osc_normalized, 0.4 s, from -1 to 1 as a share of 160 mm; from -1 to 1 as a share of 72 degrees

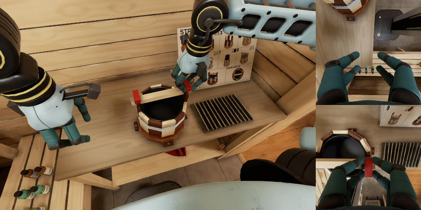R 407 -197 1038, 8 0 -100, 0 -100 0, 13, tips 19 -14 130, 19 15 130, -19 15 130, -19 -14 130. L 307 128 1071, 0 0 -100, -100 0 0, 39, tips 18 28 131, 19 -27 131, -19 -28 131, -19 27 131. Base. Head -15 54. Camera 123 -20 1363, 56 -15 -81, -26 -96 0

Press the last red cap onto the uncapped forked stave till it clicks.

[0.003, 0.000, -0.032, 0.000, 0.000, 0.000, 1.00, 0.000, 0.000, 0.000, 0.000, 0.000, 0.000, 0.000, 0.000, 0.000, 0.000, 0.000, 0.000, 0.000, 0.000, 0.000, 0.000, 0.000, 0.000, 0.30, 0.000, 0.000, 0.000, 0.000, 0.000, 0.000, 0.000, 0.000, 0.000, 0.000, 0.000, 0.000, 0.000, 0.000, 0.000, 0.000, 0.000]
